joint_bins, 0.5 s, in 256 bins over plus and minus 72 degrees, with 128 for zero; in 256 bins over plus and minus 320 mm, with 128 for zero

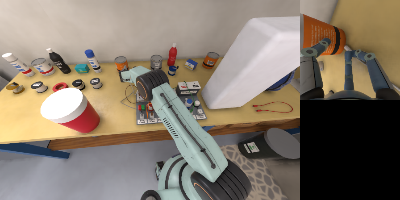R joints -29 63 59 -80 19 -89, 764 350 30, 78 10 -61, -61 -8 -79, 34, tips 0 -62 149, 2 6 144, 1 -6 138. Torso joints 317. Base. Head -5 55. Camera 41 204 639, 57 -5 -82, -9 -100 0

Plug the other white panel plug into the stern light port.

125 112 155 99 130 161 76 128 134 127 137 133 131 120 133 131 128 128 128 128 128 128
